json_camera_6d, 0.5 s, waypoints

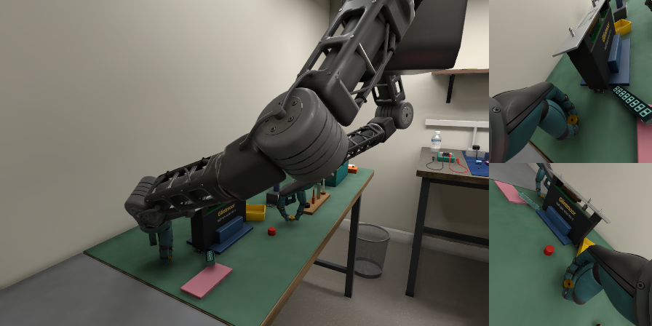R 153 173 956, 2 97 24, -99 -2 15, 15, tips 15 30 124, 24 61 125, 6 59 125, -10 43 55. L -200 237 745, 1 97 24, 23 24 -95, 14, tips 15 -32 124, 24 -62 125, 6 -61 125, -10 -43 56. Base. Camera 432, -1 -97 -24
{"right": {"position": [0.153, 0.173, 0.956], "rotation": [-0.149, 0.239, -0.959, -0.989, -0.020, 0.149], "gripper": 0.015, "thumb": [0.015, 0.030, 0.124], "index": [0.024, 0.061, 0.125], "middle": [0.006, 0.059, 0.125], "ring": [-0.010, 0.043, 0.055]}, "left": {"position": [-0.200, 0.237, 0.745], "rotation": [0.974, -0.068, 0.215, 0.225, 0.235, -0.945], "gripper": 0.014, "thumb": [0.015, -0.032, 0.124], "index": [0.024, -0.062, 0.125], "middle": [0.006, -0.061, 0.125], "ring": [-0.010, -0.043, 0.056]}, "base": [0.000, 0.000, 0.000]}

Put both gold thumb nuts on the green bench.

{"right": {"position": [0.154, 0.185, 0.960], "rotation": [-0.153, 0.243, -0.958, -0.988, -0.021, 0.153], "gripper": 0.020, "thumb": [0.015, 0.027, 0.124], "index": [0.024, 0.064, 0.125], "middle": [0.006, 0.063, 0.125], "ring": [-0.010, 0.043, 0.056]}, "left": {"position": [-0.200, 0.244, 0.747], "rotation": [0.976, -0.066, 0.208, 0.218, 0.235, -0.947], "gripper": 0.019, "thumb": [0.015, -0.029, 0.124], "index": [0.024, -0.065, 0.125], "middle": [0.006, -0.064, 0.125], "ring": [-0.010, -0.043, 0.056]}, "base": [0.000, 0.000, 0.000]}
